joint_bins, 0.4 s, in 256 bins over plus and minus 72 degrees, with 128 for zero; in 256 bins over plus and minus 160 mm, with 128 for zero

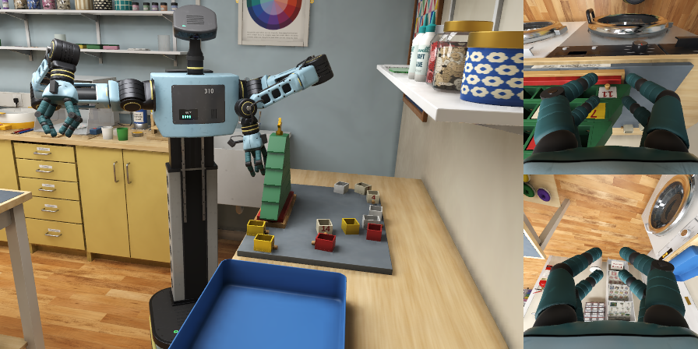R joints 130 93 -100 117 85 -99 -51, 424 -441 1180, 40 -12 -91, 30 95 0, 22, tips 18 -19 131, 19 20 131, -19 19 131, -19 -19 131. L joints 122 42 -124 140 89 -77 59, 331 170 997, 13 21 -97, -85 53 0, 36, tips 19 27 130, 19 -25 130, -19 -24 130, -19 25 130. Torso joints 743. Base. Camera 1660 -269 1417, -91 30 -30, 31 95 2

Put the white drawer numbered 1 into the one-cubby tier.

128 128 128 128 128 128 128 51 128 128 128 128 128 128 128 128 128 128 128 128 144 161 140 127 150 111 69 109 128 128 128 128 128 128 128 128 128 128 128 128 128 128 128 128
